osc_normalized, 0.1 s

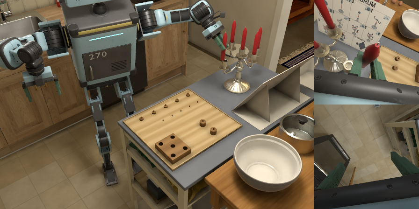R 378 -346 291, 0 0 -100, 0 100 0, 110. L 389 531 322, 62 34 -71, 49 -87 0, 19. Base. Camera 1551 -259 1077, -73 26 -63, 37 93 -4

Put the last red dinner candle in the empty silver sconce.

[0.000, 0.000, 0.000, 0.000, 0.000, 0.000, -1.00, -0.045, 0.053, -0.039, 0.000, 0.000, 0.000, 0.99, 0.000, 0.000, 0.000]
